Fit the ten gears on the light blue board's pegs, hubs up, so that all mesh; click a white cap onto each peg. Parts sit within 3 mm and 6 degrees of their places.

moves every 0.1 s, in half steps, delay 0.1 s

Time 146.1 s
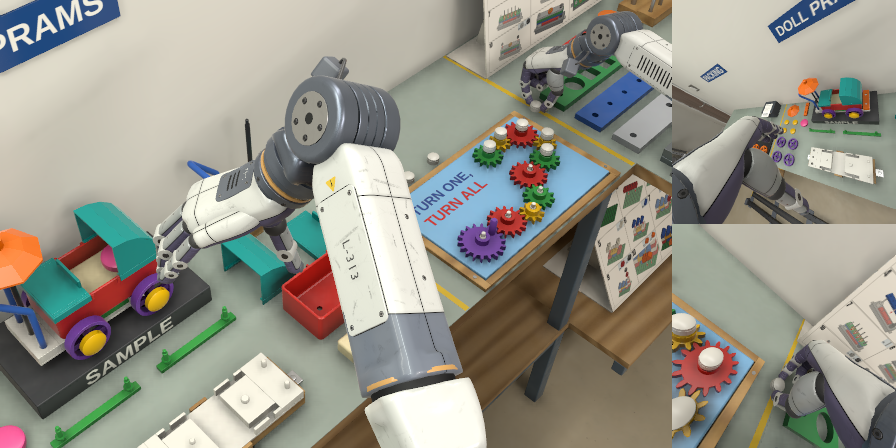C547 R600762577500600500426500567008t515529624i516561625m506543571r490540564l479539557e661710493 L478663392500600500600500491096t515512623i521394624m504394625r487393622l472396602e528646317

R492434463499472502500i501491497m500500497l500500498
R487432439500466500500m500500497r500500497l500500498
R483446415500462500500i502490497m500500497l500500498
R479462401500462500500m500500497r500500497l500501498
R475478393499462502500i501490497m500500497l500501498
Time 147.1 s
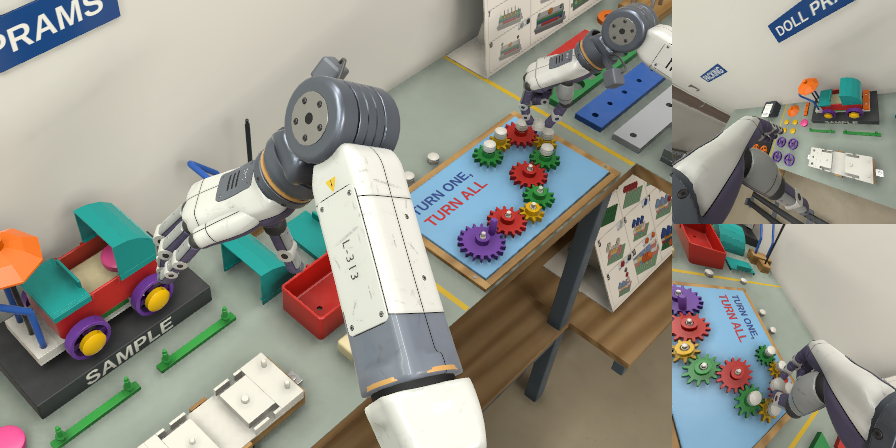C547 R591745540500600501402500517008t515530624i515561625m506544563r490541557l478541551e675707483 L478663392500600500600500491096t515512623i521394624m504394625r487393622l472396602e528646317

R487514446499470502500
R492516471497476500500
R497514490
R500510497
R500506500
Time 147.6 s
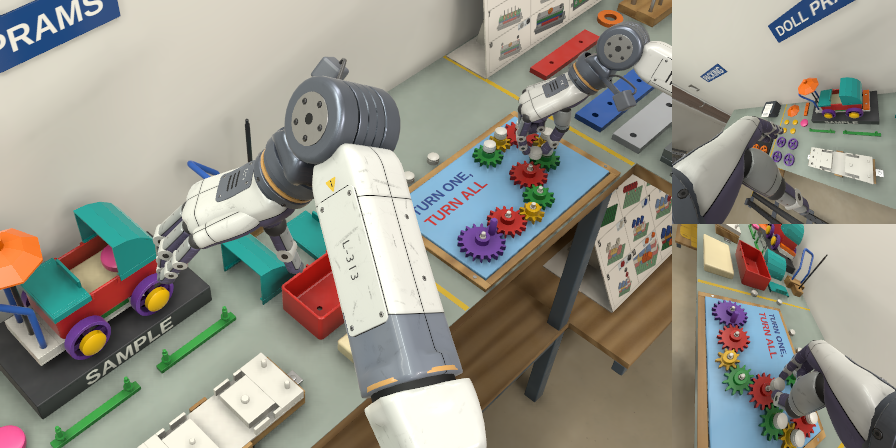C547 R588747527500600500400500494008t515530624i515561625m507545562r490543556l478542551e676707482 L478663392500600500600500491096t515512623i521394624m504394625r487393622l472396602e528646317

R500502500500500500500
hold
hold
R498502503
R495508503
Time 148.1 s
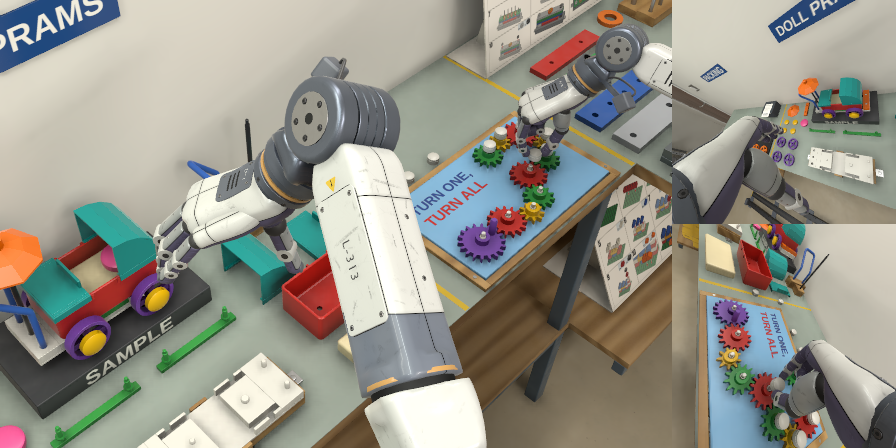C547 R588748527500600500400500494008t515530624i515561625m507545562r490543556l478542551e676708482 L478663392500600500600500491096t515512623i521394624m504394625r487393622l472396602e528646317

R495518503
R499526502
R500528500
R500524500
R500516500
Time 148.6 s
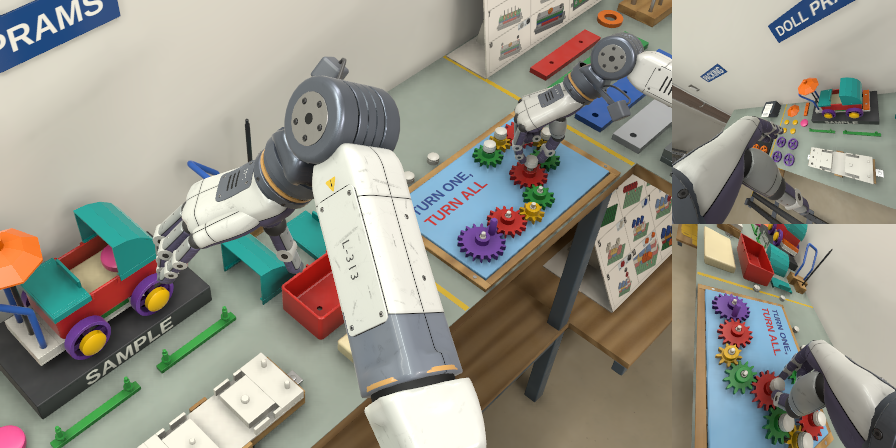C547 R588753527500600500400500494008t515530624i515561625m507545562r490543556l478542551e675709481 L478663392500600500600500491096t515512623i521394624m504394625r487393622l472396602e528646317

R500510500
hold
R500502500
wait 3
R500500500t501508498i501493498
Rt500503499i500498499
Rt500499500i500501500
